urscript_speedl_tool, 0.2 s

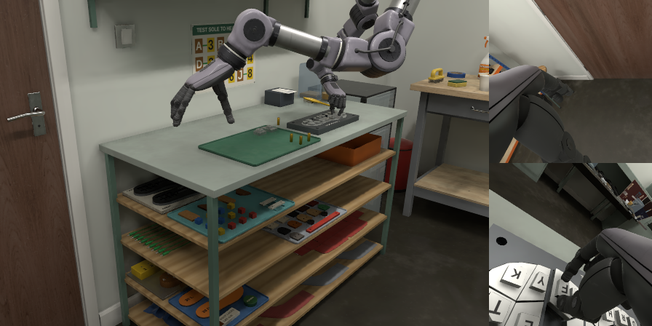R 422 490 1981, -6 99 -11, 55 -6 -83, 8, tips 14 30 124, 22 61 125, 5 45 63, -12 43 56, -28 40 51. L -87 256 965, 0 100 0, 100 0 5, 96, tips 15 12 123, 26 -105 124, 5 -106 125, -16 -106 122, -40 -102 103. Base. Camera 1389, 0 35 94, 100 -1 0

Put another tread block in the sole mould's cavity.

speedl(in_tool([-0.003, 0.000, 0.009, 0.05, 0.12, 0.00]), a=5) # right
rq_move(255) # right
set_thumb([0.000, 0.000, 0.000]) # right
set_index([0.000, 0.000, 0.000]) # right
set_middle([0.000, 0.000, 0.000]) # right
set_ring([0.000, 0.000, 0.000]) # right
set_little([0.000, 0.000, 0.000]) # right
speedl(in_tool([0.000, 0.000, 0.000, 0.00, 0.00, 0.00]), a=5) # left
rq_move(0) # left
set_thumb([0.000, 0.000, 0.000]) # left
set_index([0.000, 0.000, 0.000]) # left
set_middle([0.000, 0.000, 0.000]) # left
set_ring([0.000, 0.000, 0.000]) # left
set_little([0.000, 0.000, 0.000]) # left
set_base([0.000, 0.000, 0.00])
